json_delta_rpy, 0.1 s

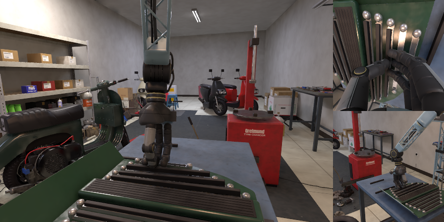R 643 -53 884, 2 26 -97, -13 -96 -26, 4, tips 0 -8 173, 30 5 175, 0 19 178, -30 5 175. Camera 524 501 1142, 14 -97 -18, -99 -13 -2

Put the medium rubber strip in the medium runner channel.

{"arm": {"position": {"x": -0.1, "y": 0.3, "z": -1.5}, "rotation": {"roll": 0.1, "pitch": -0.5, "yaw": 0.0}, "grip": 0.00}}
